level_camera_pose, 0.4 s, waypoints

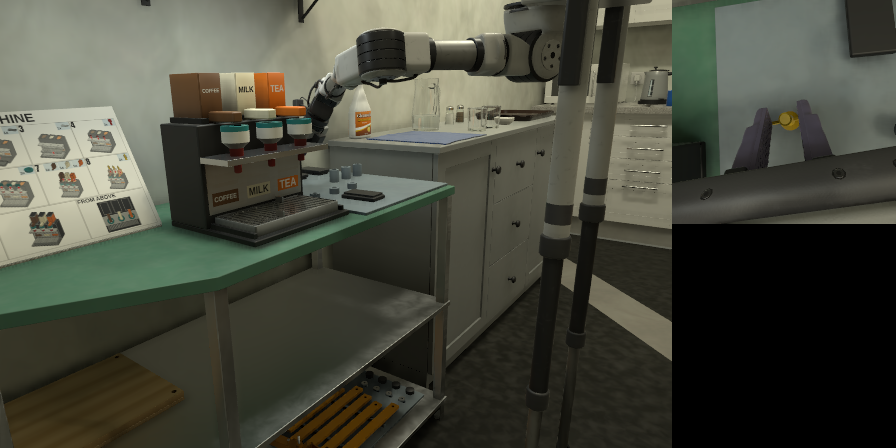R -123 208 1427, -47 83 30, 53 -1 85, 26. Base. Camera 1103, -1 27 96, 100 3 0
R469552607453583530553499585026 B500500500

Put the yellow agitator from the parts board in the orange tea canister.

R469552607453583530553499585000
